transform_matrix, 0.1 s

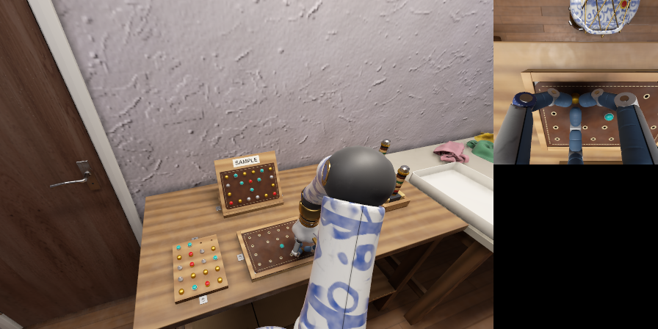R 406 -211 35, -1 0 -100, 52 86 0, 13, tips 0 -15 132, 12 7 133, -13 7 132. Base. Camera 24 123 729, 78 -26 -57, -32 -95 0
matrix: -0.857 0.516 -0.010 0.406 0.516 0.857 0.002 -0.211 0.010 -0.003 -1.000 0.035; gripper: 0.013; thumb: 0.000 -0.015 0.132; index: 0.012 0.007 0.133; middle: -0.013 0.007 0.132
base: 0.000 0.000 0.000

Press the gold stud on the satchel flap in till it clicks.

matrix: -0.856 0.516 -0.011 0.406 0.516 0.856 0.003 -0.211 0.011 -0.003 -1.000 0.037; gripper: 0.005; thumb: 0.000 -0.011 0.132; index: 0.008 0.004 0.133; middle: -0.009 0.005 0.132
